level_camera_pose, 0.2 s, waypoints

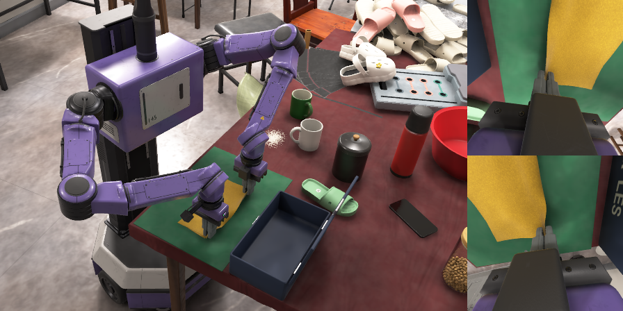R -22 1084 928, -1 100 0, 83 1 -55, 6. L 96 1084 1110, 0 100 0, -83 0 55, 6. Base. Camera 1114, 3 65 76, 100 -4 0
R494771482499600500583501445006 L524771528500600500417500555006 B500500500

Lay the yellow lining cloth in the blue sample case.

R497773480500600500583499444018 L527773526500600500417500555018
